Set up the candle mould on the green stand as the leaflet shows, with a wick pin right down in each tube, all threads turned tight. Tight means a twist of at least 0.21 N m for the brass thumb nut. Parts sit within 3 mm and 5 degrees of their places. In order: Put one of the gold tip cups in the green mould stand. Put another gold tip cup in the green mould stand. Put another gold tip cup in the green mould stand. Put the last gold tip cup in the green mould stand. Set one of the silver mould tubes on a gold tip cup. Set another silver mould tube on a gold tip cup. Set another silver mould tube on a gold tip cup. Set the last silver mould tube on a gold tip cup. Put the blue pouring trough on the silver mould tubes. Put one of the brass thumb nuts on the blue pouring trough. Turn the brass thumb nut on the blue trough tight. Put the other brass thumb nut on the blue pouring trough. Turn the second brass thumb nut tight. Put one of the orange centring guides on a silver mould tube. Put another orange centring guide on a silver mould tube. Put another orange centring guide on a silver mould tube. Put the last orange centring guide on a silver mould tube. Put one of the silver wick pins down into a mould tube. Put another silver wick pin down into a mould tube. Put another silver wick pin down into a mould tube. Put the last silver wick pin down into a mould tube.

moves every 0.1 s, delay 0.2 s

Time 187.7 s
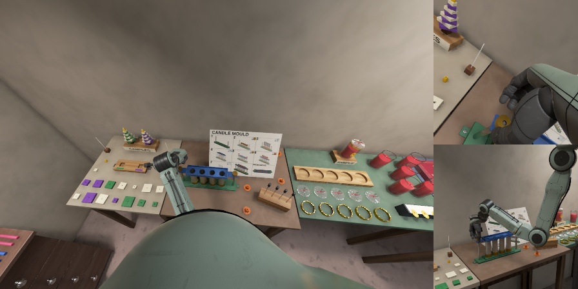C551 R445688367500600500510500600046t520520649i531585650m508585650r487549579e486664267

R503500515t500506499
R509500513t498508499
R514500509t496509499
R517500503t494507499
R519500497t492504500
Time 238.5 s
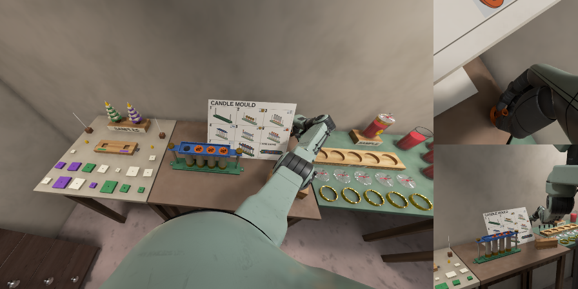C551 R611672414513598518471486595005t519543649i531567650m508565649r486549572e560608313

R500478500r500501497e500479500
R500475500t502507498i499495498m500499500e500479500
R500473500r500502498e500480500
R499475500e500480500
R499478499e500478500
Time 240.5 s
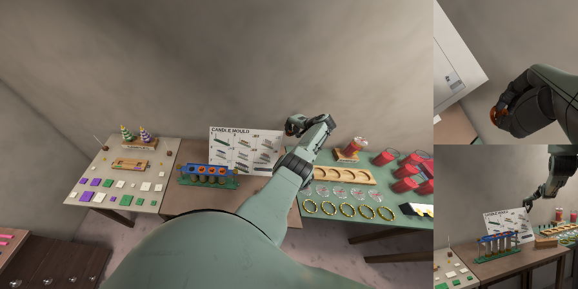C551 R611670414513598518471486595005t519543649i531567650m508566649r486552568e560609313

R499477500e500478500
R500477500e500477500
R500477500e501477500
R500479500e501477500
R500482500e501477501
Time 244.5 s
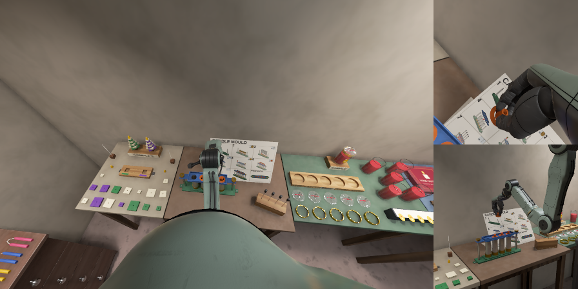C551 R494676370517597515493486599005t519543648i530567650m508565649r486552568e497666259

R458530485500502501500
R460532485
R466534487500501501500
R474534490
R484528494
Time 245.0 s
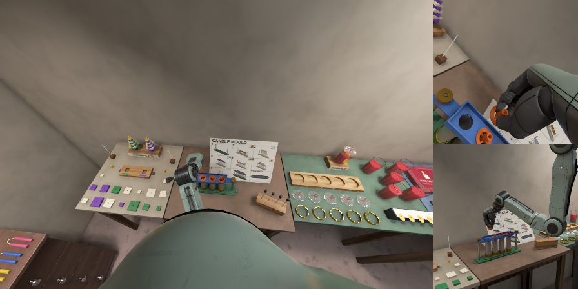C551 R471692362517597515496486599005t519543648i530567650m508565649r486552568e497667248

R494520498
R499512500t501509498m500499500
Rt501507499i499494498m501500500
hold
hold
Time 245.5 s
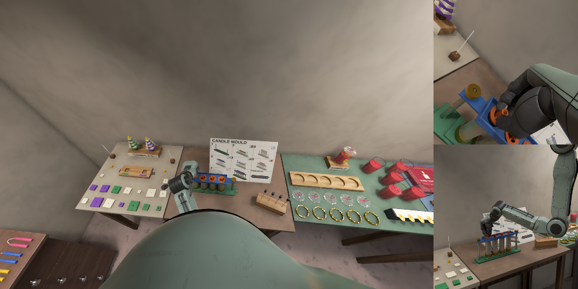C551 R465704360517598515496486599005t518542649i530567650m508565649r486552568e498667245

R501500500498500502500t502507498m500499500
R501501501496500503500
R501502502494500505500
R502503502493500506500
R502503501495500504500
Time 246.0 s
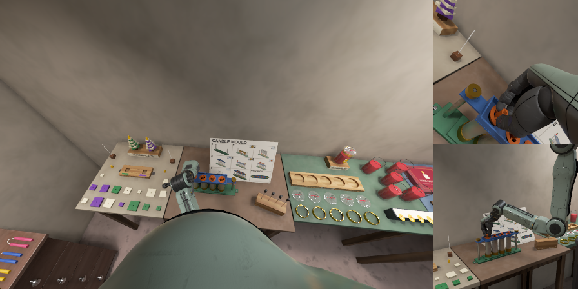C551 R465705360512599509497491600005t518543649i531567650m509566650r486552568e497667247

R501504500498500502500
R500505500
R500505500
hold
R500502500
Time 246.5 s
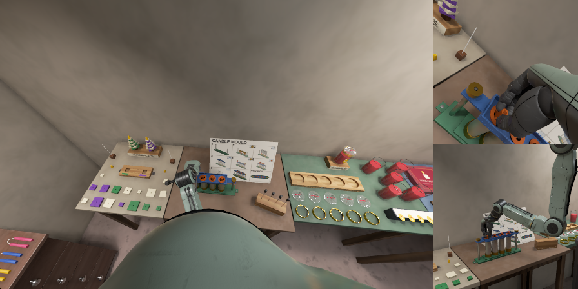C551 R465707360508600505497495600005t518543649i531567650m509566650r486552568e497667248

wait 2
R500501500t502504499i499497499
Rt500499500i500499500m500499500
R500500500i500501500m500501500
Rt500499500
Rt500499500i500501500m500502500
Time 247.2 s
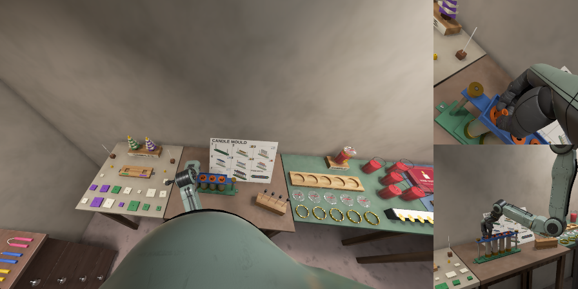C551 R465707360508600505497496600007t518541649i531568650m509566650r486552568e497667248

Ri500501500m500502500
Rt500495500i500506500m500506500r500500501
Rt501494500i500507500m500507500r500498505
Rt502493500i500505500m500505500r501497508
Ri500501500r501497508
R500495499t502493501r500499506
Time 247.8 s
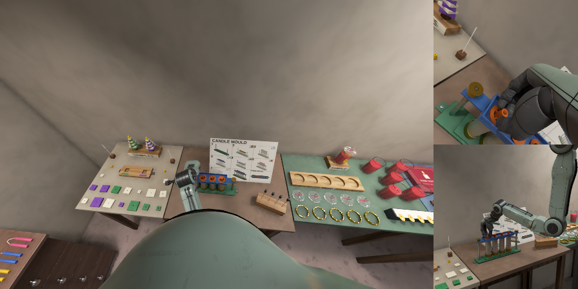C551 R465707360508600505497495600015t518540648i531575650m509573649r486550572e497667248

R500487499m500502501r500500504
R505481497t501493502
R513479496499501500500t500499501r500500502
R526480494499501501500t499504500
R538482492
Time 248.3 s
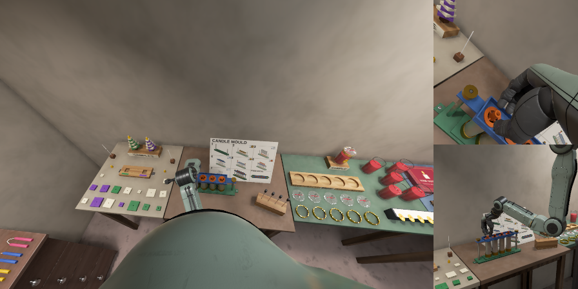C551 R467701359508600505497495600023t520533649i531574650m509575650r487549579e497667248

R545484490499501501500
R548486489499502500500t500502500
R549489489499502500500
R549491489499502501500
R549494489499502501500
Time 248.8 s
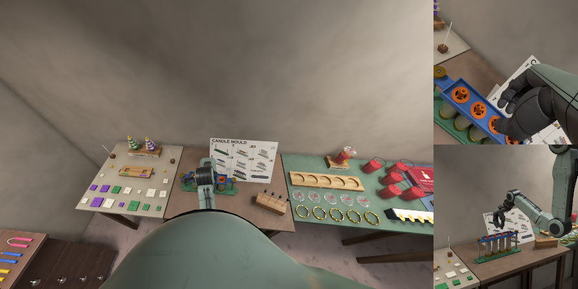C551 R492691354506600503500497600018t519538649i531574650m509575650r487549580e498667242

R550497489499502500500
R550499489499503500500
R550499489499503500500
R550500489499502500500
R550501489499502501500
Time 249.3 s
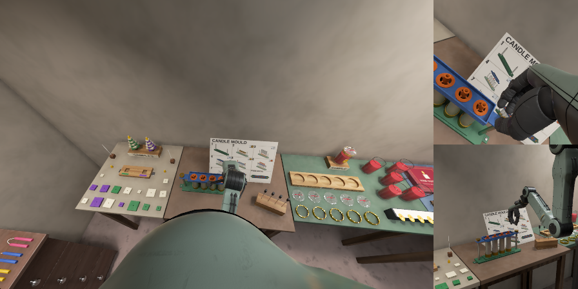C551 R517690348503600502503498600017t519538649i531574650m509575650r487549580e497667240

R550502489499502501500
R550504489499502500500
R549505489499502500500
R548506489499502500500
R545506490499502500500
